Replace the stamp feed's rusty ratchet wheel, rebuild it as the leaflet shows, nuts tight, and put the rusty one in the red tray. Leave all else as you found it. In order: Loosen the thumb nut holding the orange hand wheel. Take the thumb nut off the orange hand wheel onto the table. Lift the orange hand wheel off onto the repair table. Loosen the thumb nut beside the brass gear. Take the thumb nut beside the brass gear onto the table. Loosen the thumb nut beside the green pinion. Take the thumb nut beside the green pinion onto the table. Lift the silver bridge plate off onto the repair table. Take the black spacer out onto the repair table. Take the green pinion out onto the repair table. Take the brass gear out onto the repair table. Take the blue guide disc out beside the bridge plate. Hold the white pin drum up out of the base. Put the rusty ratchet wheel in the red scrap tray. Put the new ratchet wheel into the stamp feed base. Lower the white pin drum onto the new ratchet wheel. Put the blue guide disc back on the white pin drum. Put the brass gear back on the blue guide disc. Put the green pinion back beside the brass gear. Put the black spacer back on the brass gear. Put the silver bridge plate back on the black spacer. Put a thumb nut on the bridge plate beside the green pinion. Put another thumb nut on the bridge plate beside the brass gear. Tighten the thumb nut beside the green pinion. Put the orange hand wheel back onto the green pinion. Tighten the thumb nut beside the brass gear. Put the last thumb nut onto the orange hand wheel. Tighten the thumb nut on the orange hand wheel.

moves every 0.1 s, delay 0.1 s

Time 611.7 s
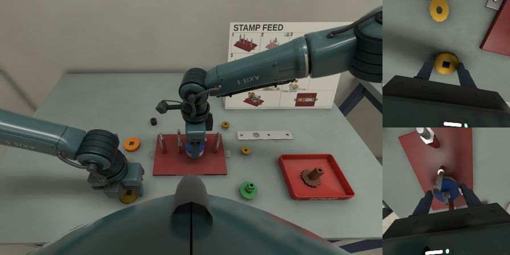C550 R505616329500600499500501600068e570530311 L459627298501600500600499500055e392538294 E500550

R500498500
R500487500
R502473498500500500494 L500498500
R511459491 L502487502500502500500
R521454483500500500484 L506472505500506500500
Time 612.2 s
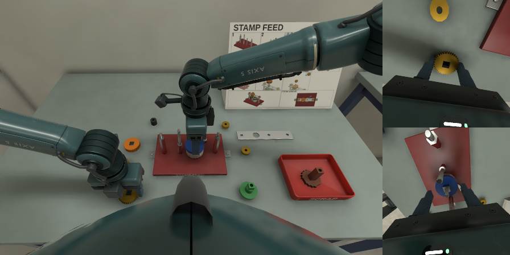C550 R506605327500600499500501600062e574524310 L460625298501600500600499499055e392537294 E500550

R534464472 L517459511500516500500
R543481464500500501488e546481479 L527451518500526500500
R549500459e550490476 L536451526500535500500
R549513459499500500489 L541455529500540500500
R545524461 L545461531501544500500
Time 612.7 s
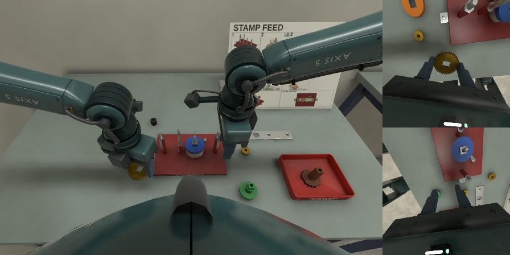C550 R528598309499600500500500600033e597516299 L474602308500600499587500451055e403523301 E500550

R540531466499500500497 L547465533501546500500
R529531475 L549472535500548500500e546491519
R517526485 L550480536500550500500e549497518
R507515493 L546498532501546499500e546509516
L537515526501538499500e539518513
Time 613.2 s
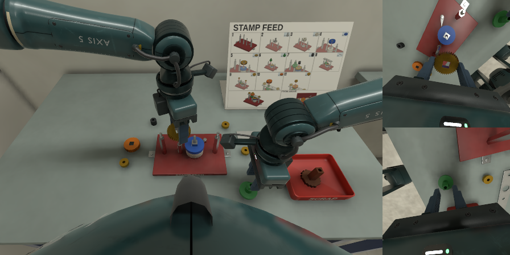C550 R541611297499600499500501600030e608524292 L500590325500600499521499402055e427521310 E500550

R500500500 L521527516501523499500e524519508
L508528506501509500500
L500520501
L499507500500501500500
hold
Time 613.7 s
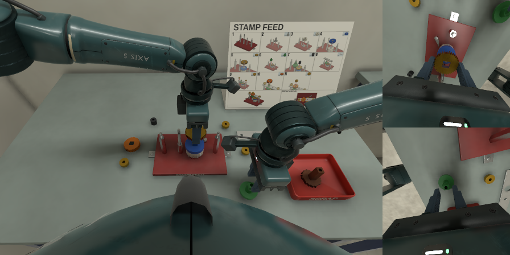C550 R541611297499600499500501600030e609524292 L506600329500600500500500400055e434527313 E500550

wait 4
L499500500
hold
hold
L500499500
hold
R500504500 L500501500
